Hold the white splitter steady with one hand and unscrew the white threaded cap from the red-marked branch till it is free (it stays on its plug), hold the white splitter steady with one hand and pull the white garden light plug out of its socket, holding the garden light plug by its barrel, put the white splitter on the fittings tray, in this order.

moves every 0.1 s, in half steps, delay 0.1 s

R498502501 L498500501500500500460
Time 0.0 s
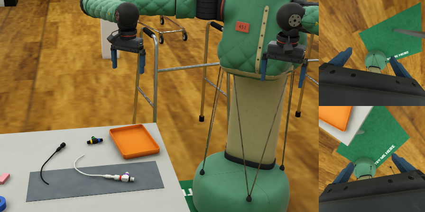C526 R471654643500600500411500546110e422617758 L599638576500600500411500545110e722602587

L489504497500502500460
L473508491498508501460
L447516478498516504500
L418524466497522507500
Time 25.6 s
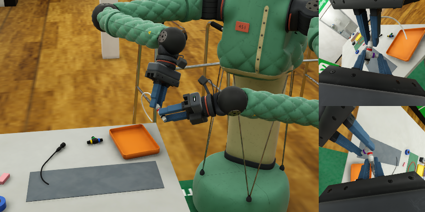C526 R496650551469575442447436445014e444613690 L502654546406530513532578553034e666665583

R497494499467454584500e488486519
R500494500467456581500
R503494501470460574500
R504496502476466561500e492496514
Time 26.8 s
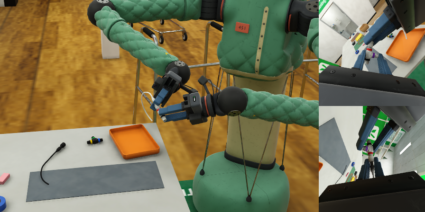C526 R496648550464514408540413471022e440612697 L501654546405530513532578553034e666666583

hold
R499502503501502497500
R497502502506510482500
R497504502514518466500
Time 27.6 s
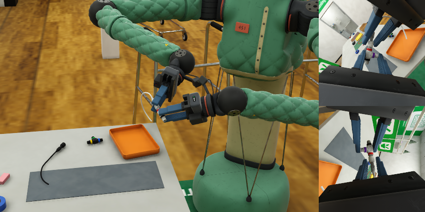C526 R496649550458549423489414451024e443612692 L501654546405530512532578553034e666666583

R503508510539548406500
R505508509538548409500
R505504509539548406500
R510504508538546409500
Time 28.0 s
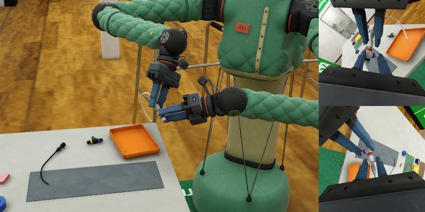C526 R497650551484588454424460449024e446617687 L501654545405530512532578553034e666666583

R510502508538546409500e519546474
R509500506537548407500e516552481
R508498505535546408500e513562490
R508500505537546407500
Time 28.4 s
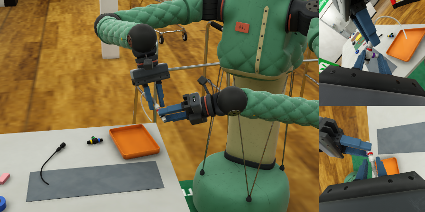C526 R499650552535591477407530478024e448629685 L501654546405530512532578553034e666666583

R507498503538546409500
R507496503539548406500
R505494501537548407500e503594528
R503494501537548407500
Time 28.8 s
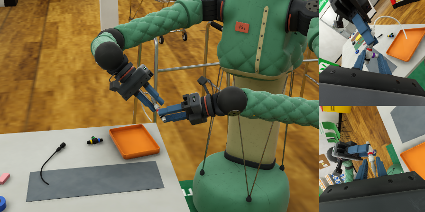C526 R500649552579557478447582521024e449647689 L501654545405530512532578553034e667666583

R504494500536548410500
R503496501533544416500
R500496500527536432500
R500498500518526449476e506558534
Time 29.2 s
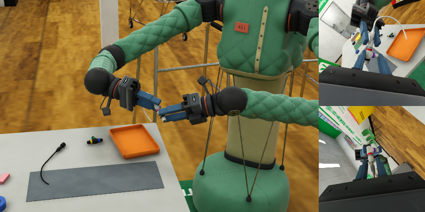C526 R500648551590511458513585551024e449668700 L501654546405530512532578553034e667666583

R501498502509514473500
hold
R499500503499502498500
R499502503497500502500
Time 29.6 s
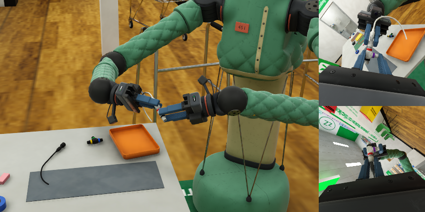C526 R500647551587499450532578554014e449671703 L501653546405530513532579553034e667666583

R500504504492492514500
R500504504487482532500
R501504506478472553500
R502506508472464569500
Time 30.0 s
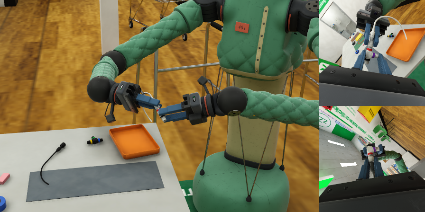C526 R500648551590510457515585550014e449664698 L501654546405530512531579553035e667666583

R502506508468458578500e503402440
R500508507467456584500e503396444
R498506508465456585500e505400450
R497508507466456586500
